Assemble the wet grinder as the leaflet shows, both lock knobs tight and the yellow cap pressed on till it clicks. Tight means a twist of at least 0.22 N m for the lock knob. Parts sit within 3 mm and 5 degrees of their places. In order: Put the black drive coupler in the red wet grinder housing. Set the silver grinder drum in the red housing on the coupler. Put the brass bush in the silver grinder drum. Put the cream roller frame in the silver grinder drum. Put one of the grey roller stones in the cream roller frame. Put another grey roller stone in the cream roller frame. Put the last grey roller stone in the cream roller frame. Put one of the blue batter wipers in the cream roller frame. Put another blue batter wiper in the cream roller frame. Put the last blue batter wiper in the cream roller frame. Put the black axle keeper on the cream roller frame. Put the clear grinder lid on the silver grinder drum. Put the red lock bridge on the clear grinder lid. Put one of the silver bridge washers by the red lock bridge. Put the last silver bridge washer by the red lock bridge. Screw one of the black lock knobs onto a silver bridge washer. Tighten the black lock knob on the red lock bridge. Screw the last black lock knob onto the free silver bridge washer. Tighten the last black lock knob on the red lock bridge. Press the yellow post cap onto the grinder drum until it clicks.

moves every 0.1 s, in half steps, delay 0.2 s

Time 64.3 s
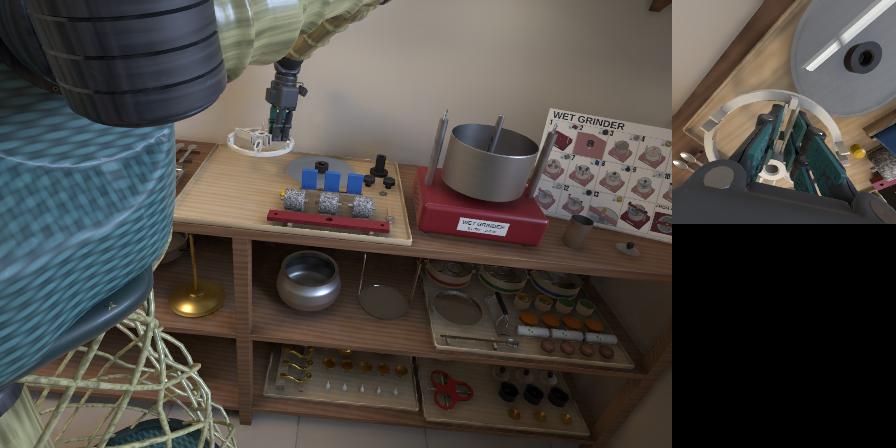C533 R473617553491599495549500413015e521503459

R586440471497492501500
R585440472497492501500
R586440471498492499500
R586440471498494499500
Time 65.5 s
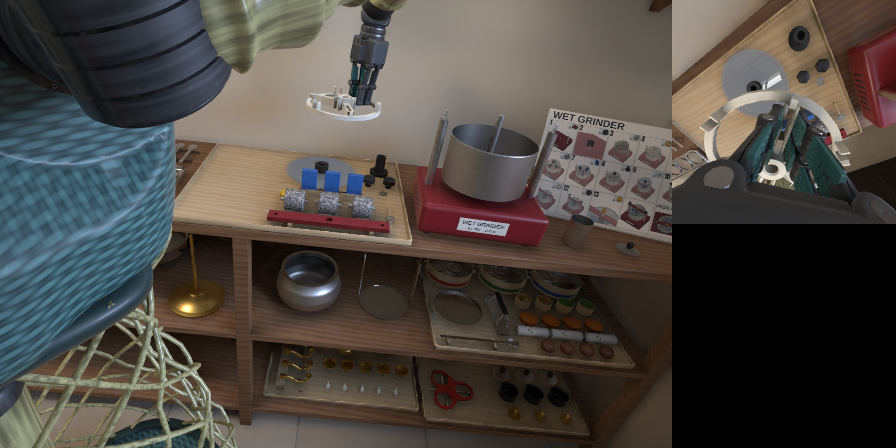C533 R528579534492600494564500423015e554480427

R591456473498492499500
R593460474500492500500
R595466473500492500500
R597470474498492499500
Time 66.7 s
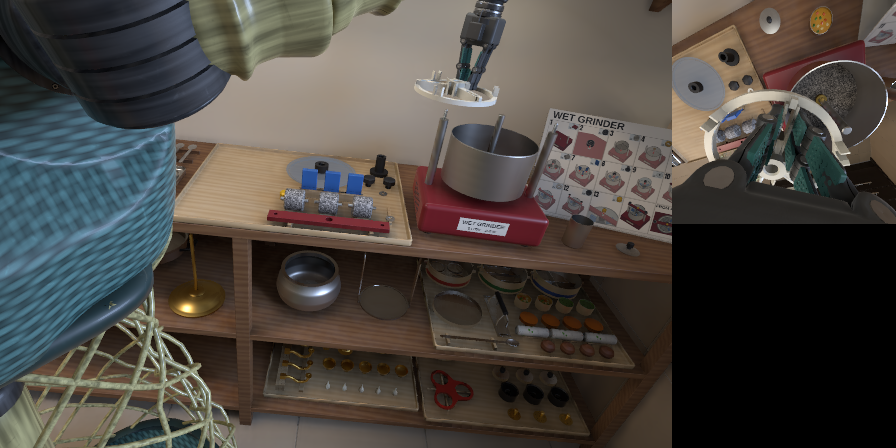C533 R591560516493599492576500435015e570481405

R575496483498496499500
R557500488500496500500
R537510493
R520514496499498497500
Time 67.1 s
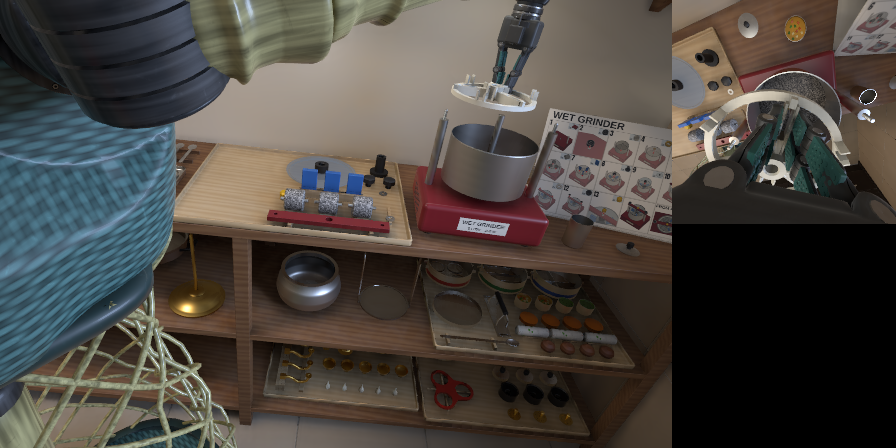C533 R611559512493599491579500439015e571486406

R508516497
R502512501
R500508500
R498504499
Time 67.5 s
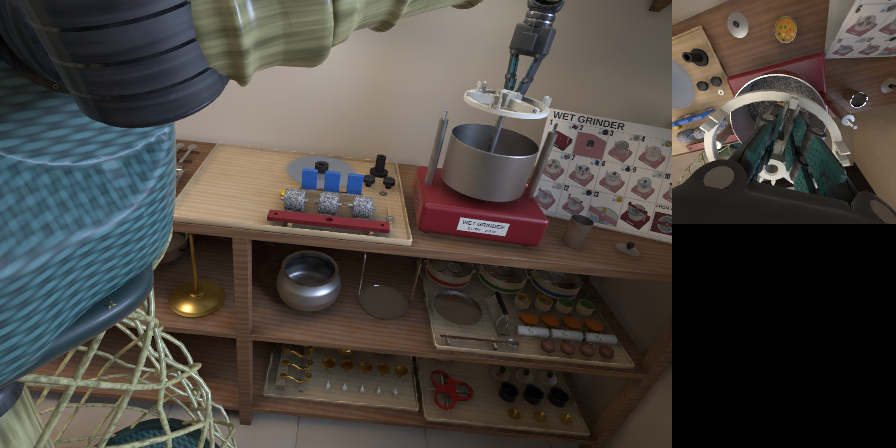C533 R617562510494599491580500441015e571489406

hold
hold
hold
hold
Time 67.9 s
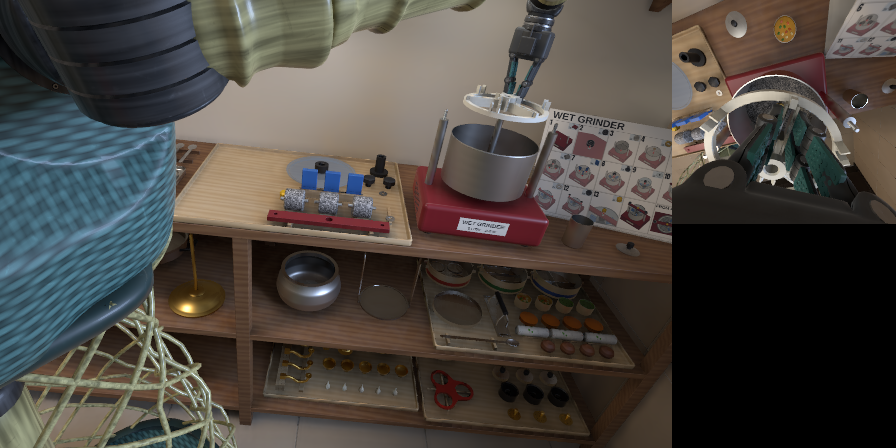C533 R617563510494599491580499440015e572490407

hold
R496506500499500502500
R496516500
R496520498
R498518499
R498518499
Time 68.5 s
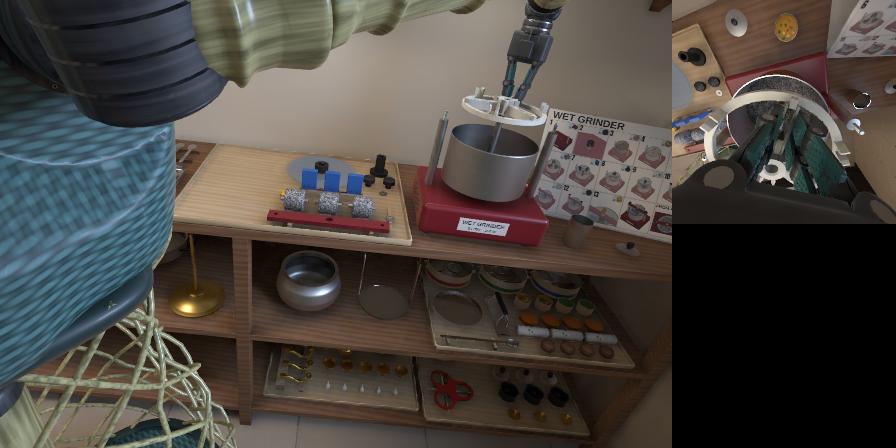C533 R617566510494599491580500440015e572491407

R497520501
R497530501
R498540499
R498550499
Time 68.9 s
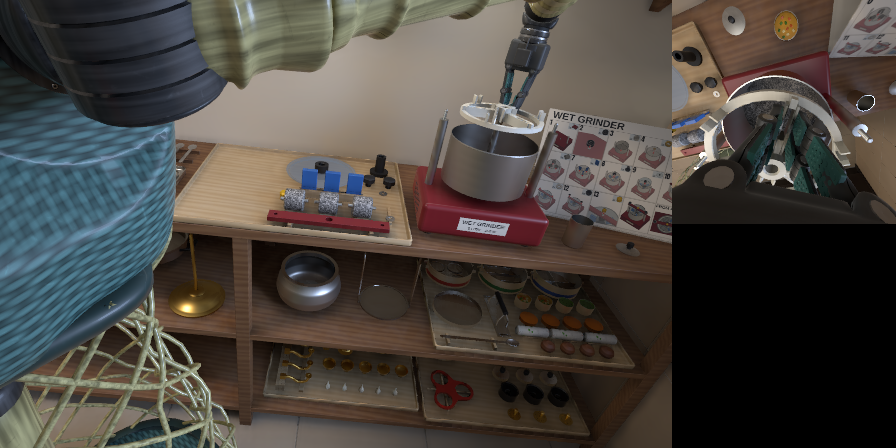C533 R617571510494599491580500441015e572493407

R499558502
R497564501
R497564501
R498564499
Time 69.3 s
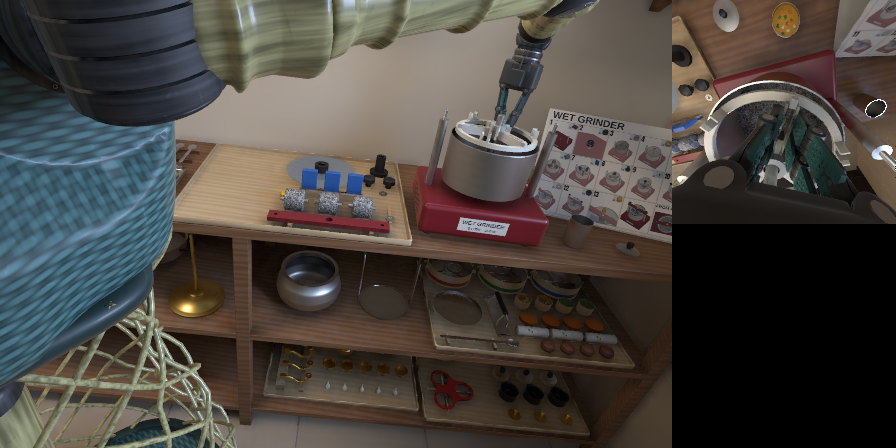C533 R617583510493599491580500441015e573499408

R498562499
R497554501
R497544501
R497534501
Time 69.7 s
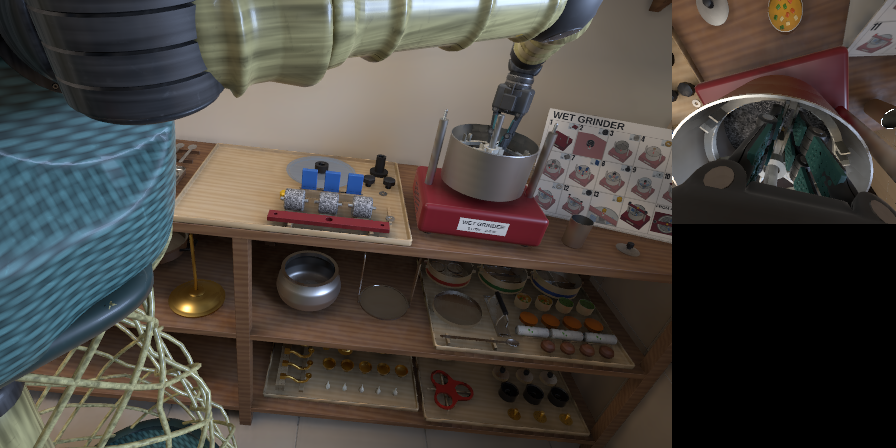C533 R617597510494599491580500441015e573507409

R497524501
R497514501500500500500
R498510499
R498508499
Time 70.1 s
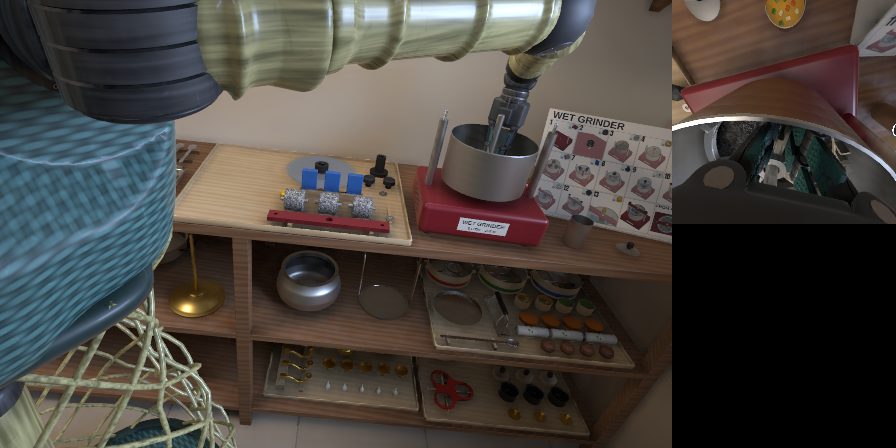C533 R617604510494599491581500441015e572511411

R498506499
hold
hold
R497500501500500500511
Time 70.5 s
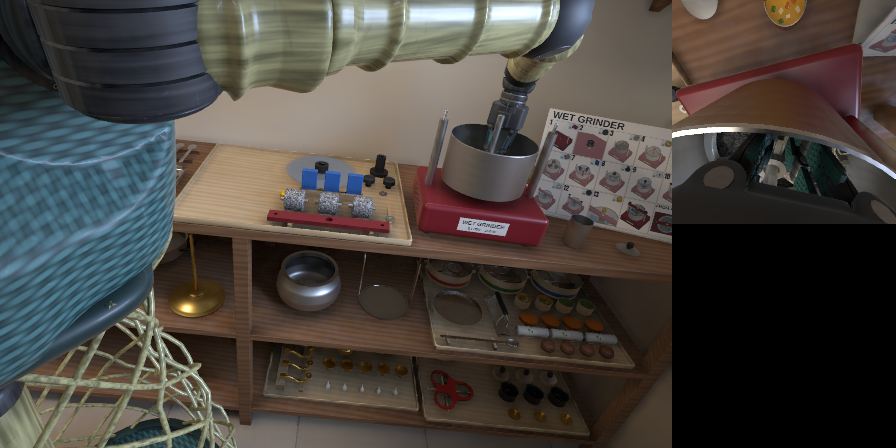C533 R617606510494599491581500441015e572512411

hold
hold
hold
R500496500
R500482500
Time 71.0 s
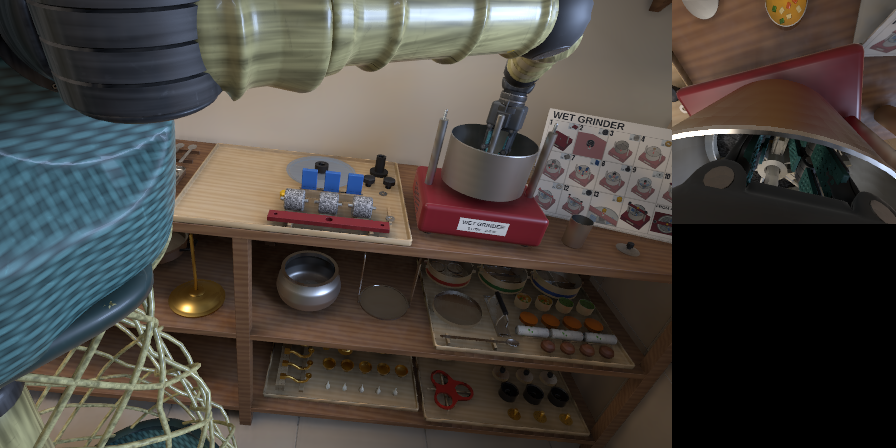C533 R616606510494599491581500441026e572513411

R500464500
R498436499
R498414499e500446491
R499396502
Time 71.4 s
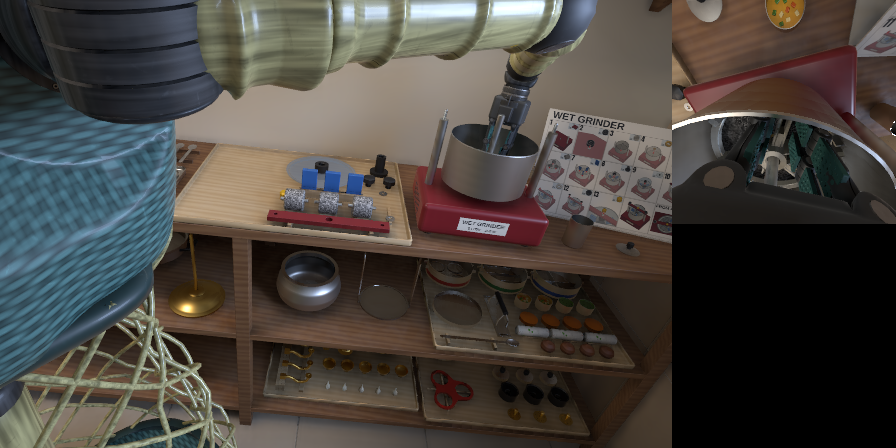C533 R617601510494599491581500441026e573510411

R497392501500500500504
R494392499
R487396496500504500500
R464410491498510499500
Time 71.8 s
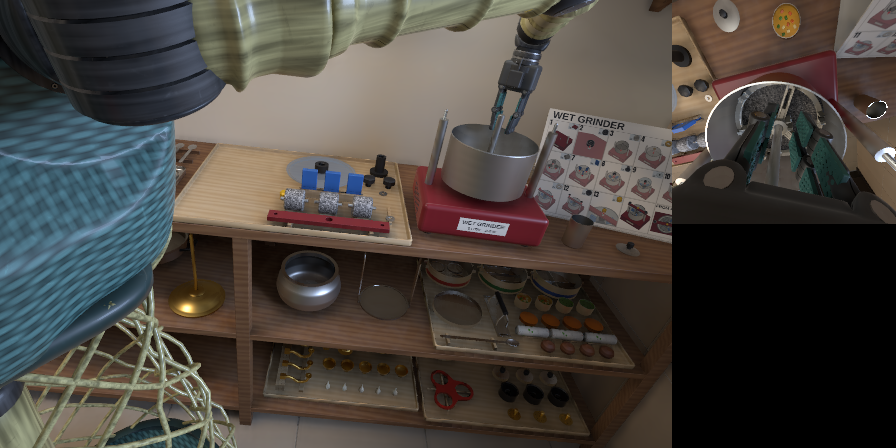C533 R616579510494599491581500441030e573498408

R438430485499518497505
R414462480498524495500
R401490474498528495505
R397516474497528496500
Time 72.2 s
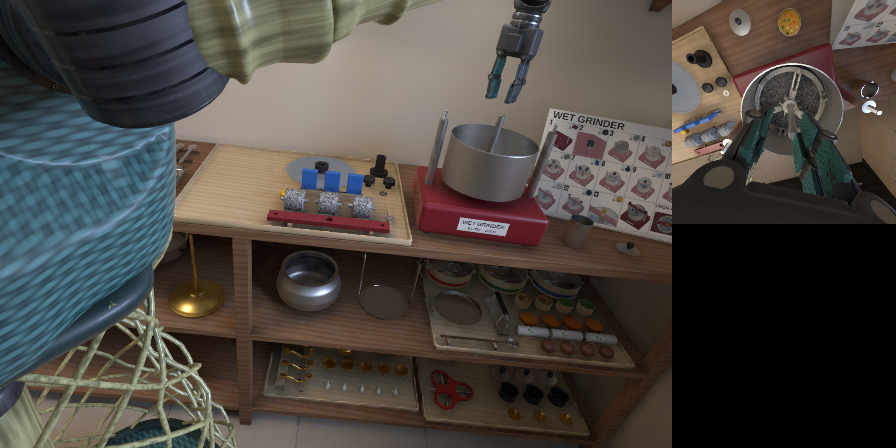C533 R607561508495600492574498433035e573485401

R399530475499530497505
R402540477499530497500
R405546476497530496505
R408554475497530496500
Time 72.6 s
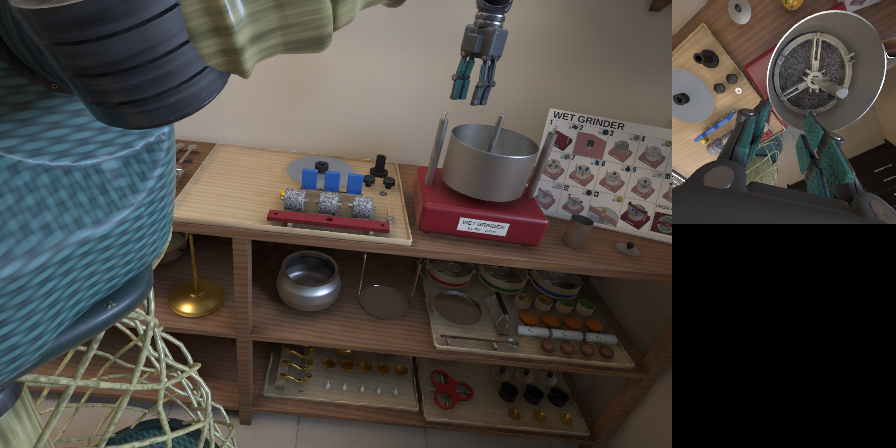C533 R585565502498600492558495419045e574475393

R412562479497530496504
R418568482497530496500
R422572482497528496505
R425576481496528498500
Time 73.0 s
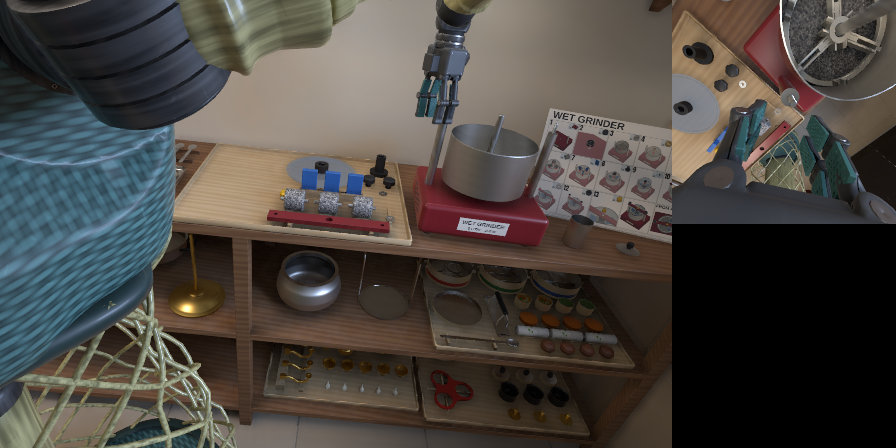C533 R566577498499600491538491408055e572472393

R426576482496528498505
R427578480497530496500
R429576481497528496505
R435578484496526498500
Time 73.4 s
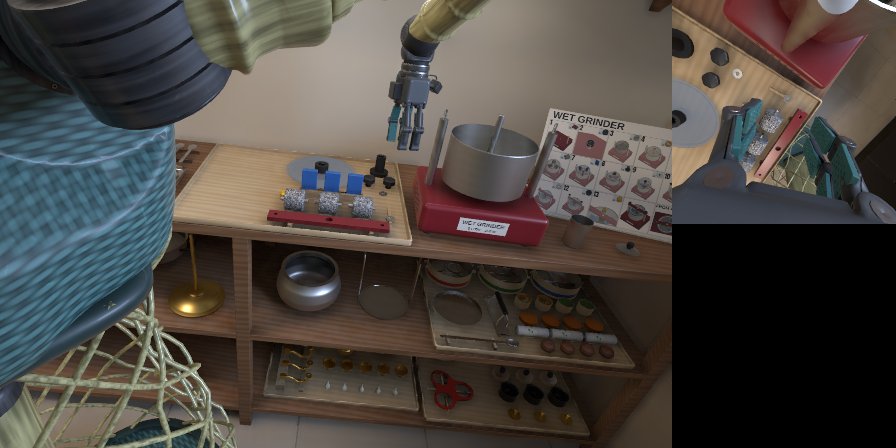C533 R550594494500599488517488402065e570473400

R444578486496522498500
R462572491496514498500
R478560496498508499500
R487546496500504500500
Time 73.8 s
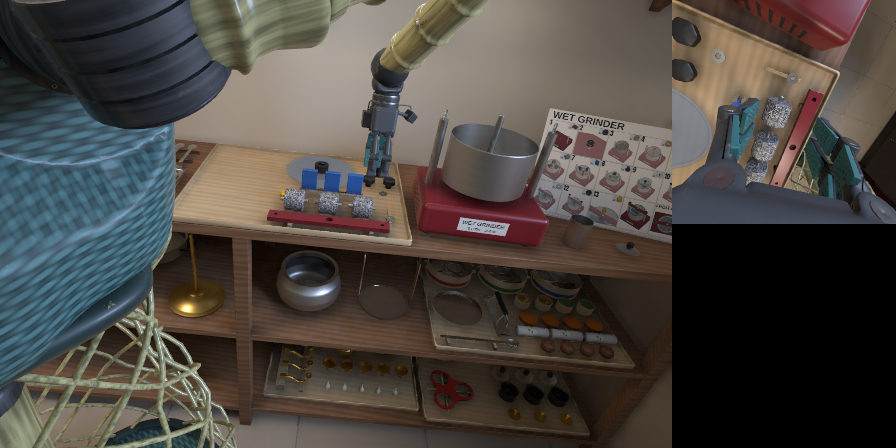C533 R536612491500599485498485401070e566478410

R495534497
R498522499
R498516499
R499508502
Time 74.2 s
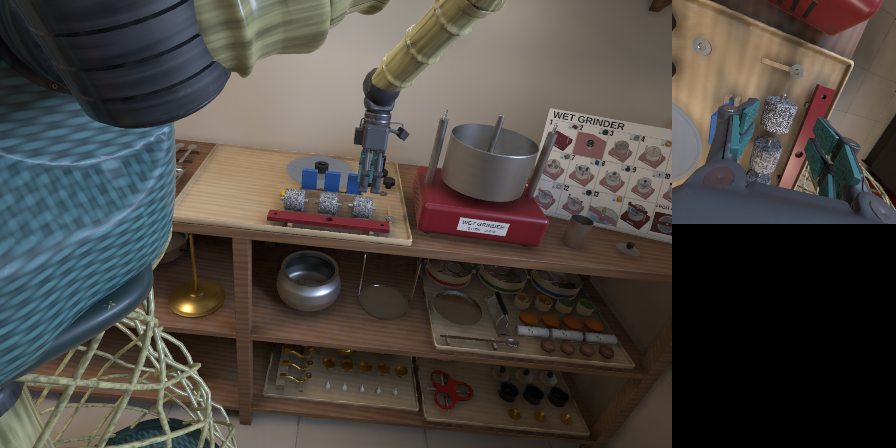C533 R534621490499599485496485401070e564483415

R499506502
hold
hold
hold
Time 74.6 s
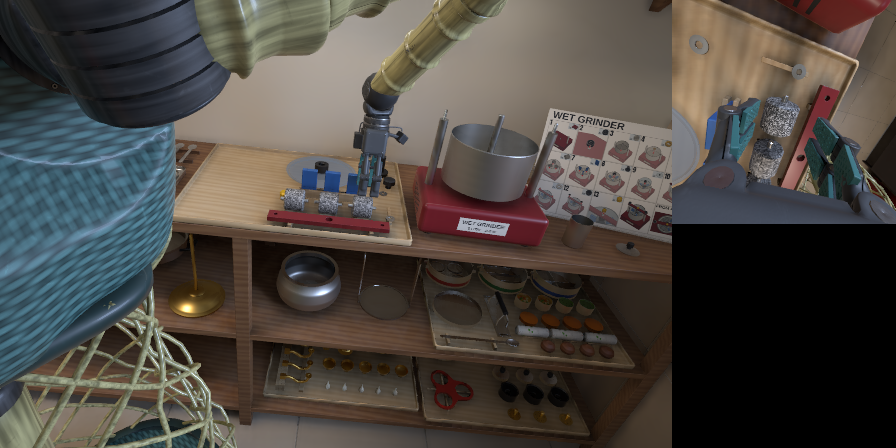C533 R534623490499599485496485401070e564485416

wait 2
R499512497500504500500
R499526497
R498536499500502500500
R500538500
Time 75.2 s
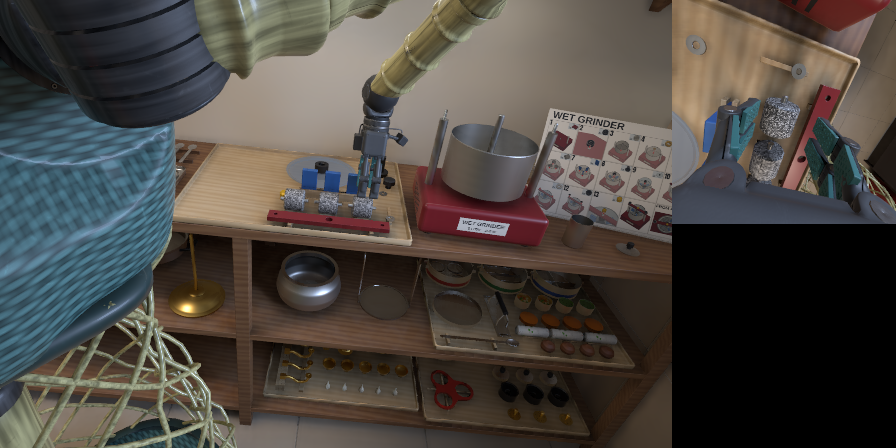C533 R534625490499599485494485401070e564486416

R500532500
R498524499
R498516499
R500510500
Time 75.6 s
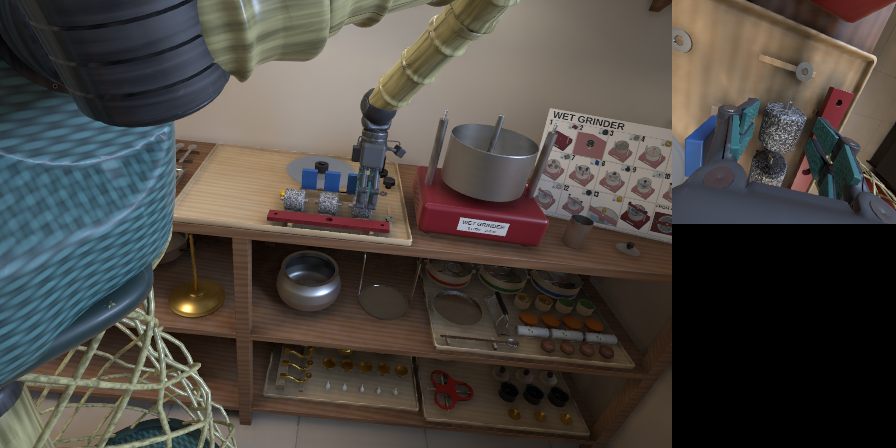C533 R534632490499599485494485401070e564491418

R500506500
R500506500
hold
hold
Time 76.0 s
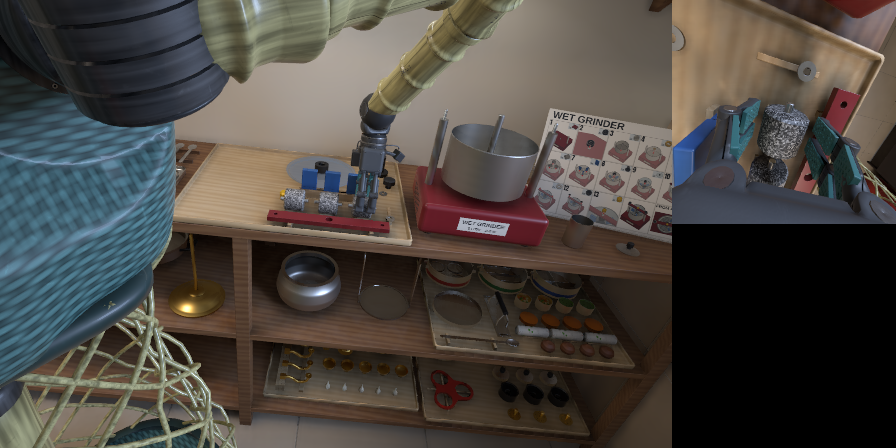C533 R534635490499599485494485401070e564493419

R500498500500500500460
R500498500500500500460
R500500500500500500460
R498500499500500500460
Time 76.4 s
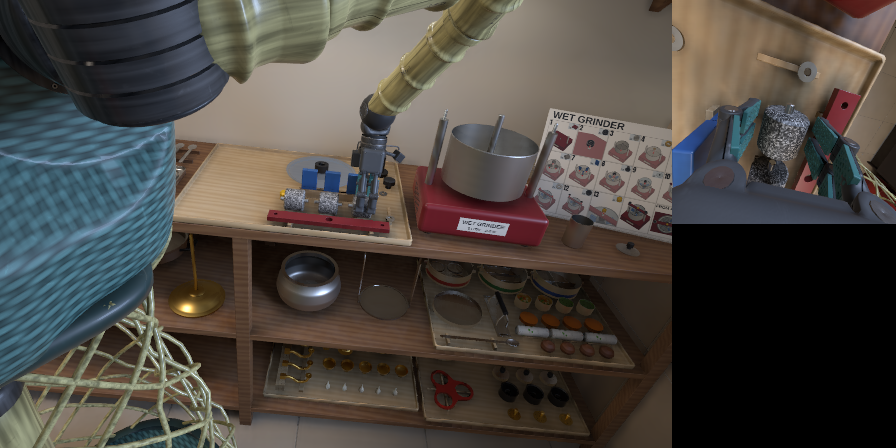C533 R534635490499599485494485401062e564493419

R498500499500500500490
R498500499500500500490
R498500499500500500490
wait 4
R500484500
R502464501500498500500
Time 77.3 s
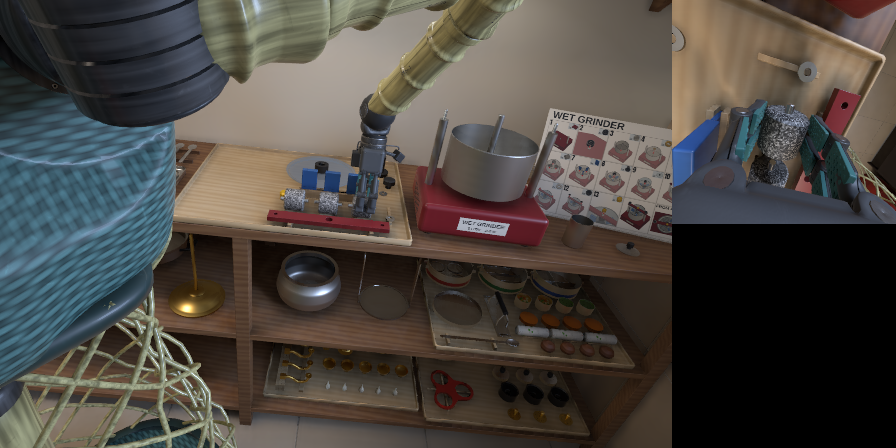C533 R534635490499599485494485401055e564493419

R506434505502492501500
R511410505502486501500
R520406510500476500500
R526414515500468500500
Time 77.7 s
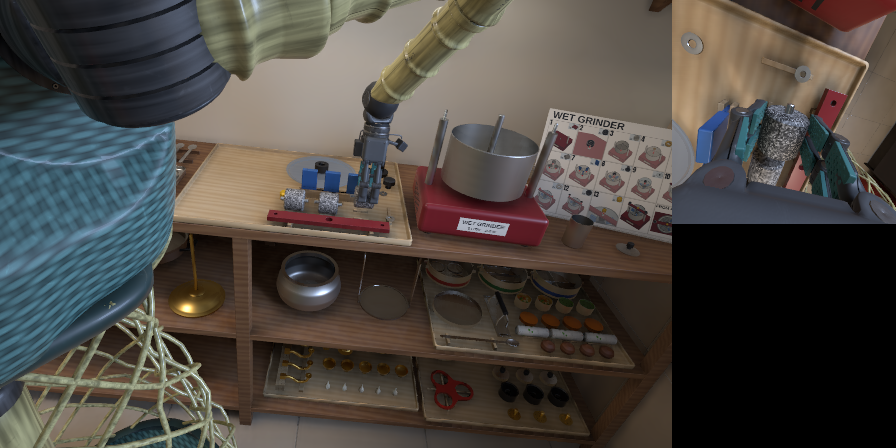C533 R535625490499599486498486401055e565488417

R531424518502464501500
R531426518504462500500
R531428515503462499500
R531428515502462501500
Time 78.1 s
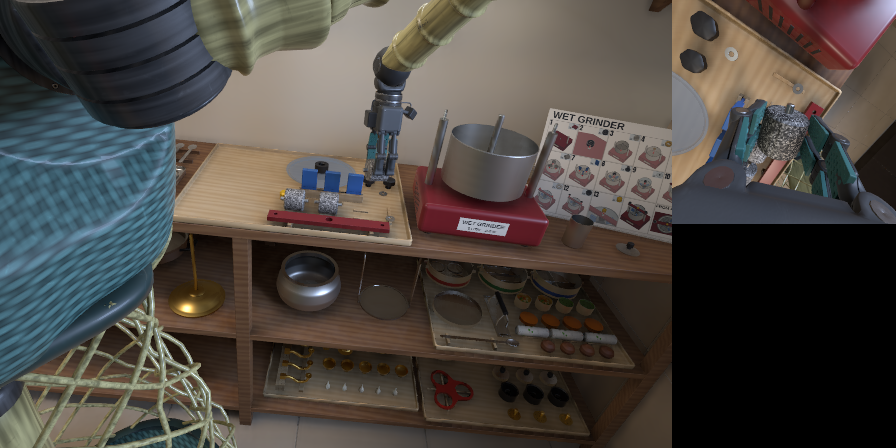C533 R541607494503599488522488403055e566478409

R530428517502462501500
R531430518502462501500
R530428517502462501500
R531430515501462503500
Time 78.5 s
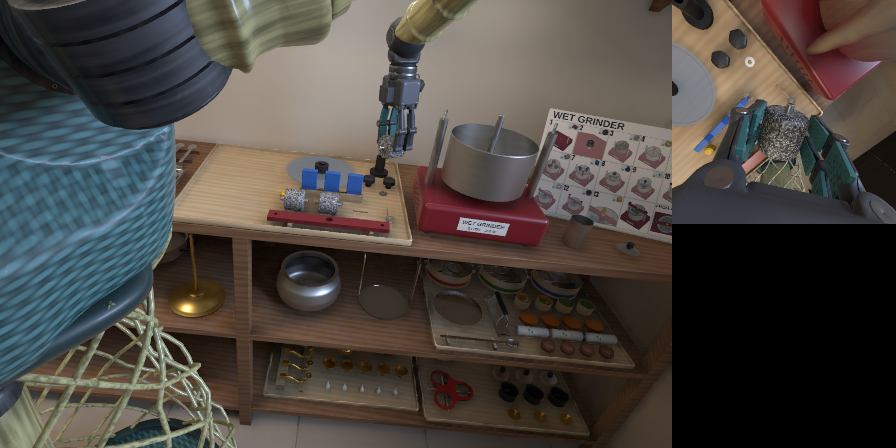C533 R548592497505599491549490413055e568473403

R530428517503462504500
R530428517504462502500
R532430516502462501500
R532434516501464503500
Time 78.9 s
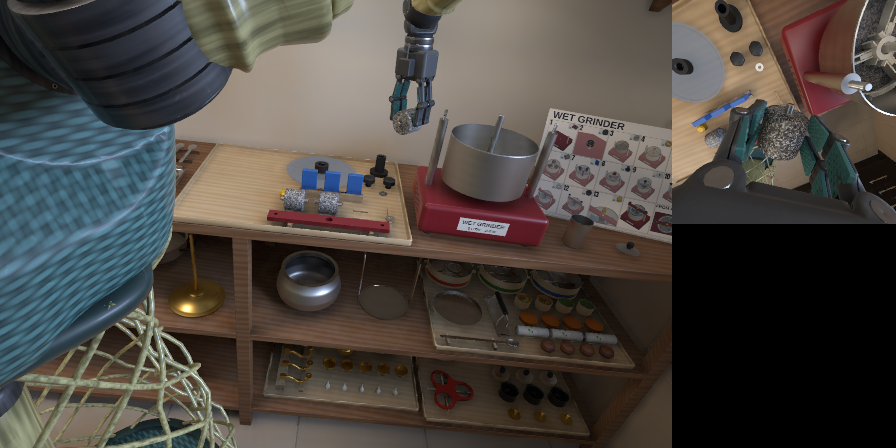C533 R555577500506600494572492431055e570470397

R533440518501464503500
R537450516502462501500
R541460516501462503500
R544470515501462503500
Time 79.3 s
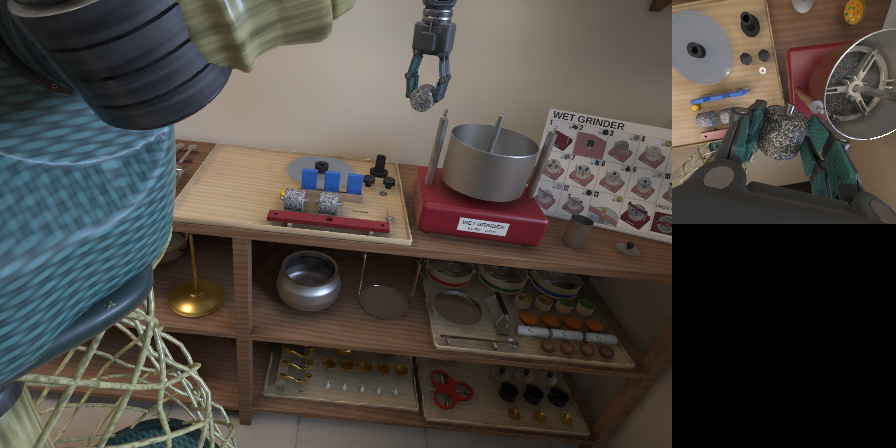C533 R562563504505600497589494454055e571468392

R548482517501462503500
R552492517501462503500
R556502516501464503500
R559508516502464501500
